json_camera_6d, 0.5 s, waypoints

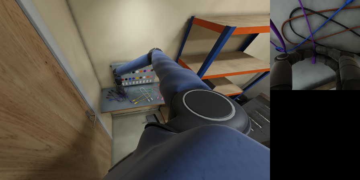R -176 60 1194, 3 65 76, -89 -33 31, 6, tips 0 -16 159, 15 11 160, -15 13 161. Base. Head -44 46. Camera 913, 0 -69 -73
{"arm": {"position": [-0.176, 0.060, 1.194], "rotation": [-0.454, 0.684, -0.572, -0.891, -0.329, 0.313], "gripper": 0.006, "thumb": [0.000, -0.016, 0.159], "index": [0.015, 0.011, 0.160], "middle": [-0.015, 0.013, 0.161]}, "base": [0.000, 0.000, 0.000], "head": [-0.772, 0.809]}

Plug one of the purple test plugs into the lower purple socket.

{"arm": {"position": [-0.176, 0.059, 1.194], "rotation": [-0.454, 0.684, -0.571, -0.891, -0.329, 0.313], "gripper": 0.003, "thumb": [0.000, -0.015, 0.158], "index": [0.015, 0.003, 0.160], "middle": [-0.015, 0.013, 0.159]}, "base": [0.000, 0.000, 0.000], "head": [-0.772, 0.808]}
